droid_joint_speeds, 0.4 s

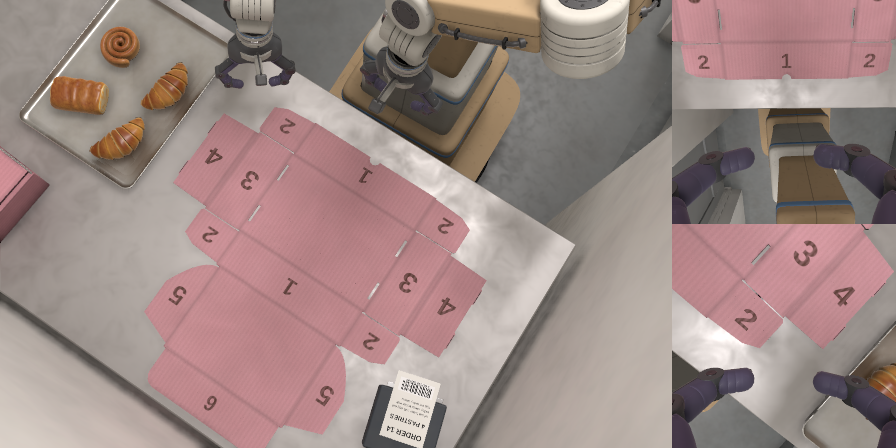R joints 10 -3 -8 98 -21 -96 79, 405 -193 114, 21 3 -98, 62 -77 11, 45, tips 0 -31 130, 0 30 130. L joints 103 -2 -114 97 -64 10 -82, 340 61 242, 0 0 -100, 0 -100 0, 45, tips 0 31 130, 0 -31 131. Torso joints 708. Base. Camera 780 220 1360, -18 -12 -98, -53 85 -1

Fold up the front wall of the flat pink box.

[0.03, 0.01, -0.20, -0.08, 0.50, 0.15, 0.74, 0.64, 0.000, 0.000, 0.000, 0.000, 0.000, 0.000, 0.00, 0.00, 0.00, 0.00, 0.00, 0.00, 0.00, 0.64, 0.000, 0.000, 0.000, 0.000, 0.000, 0.000, 0.000, 0.000, 0.000, 0.000]
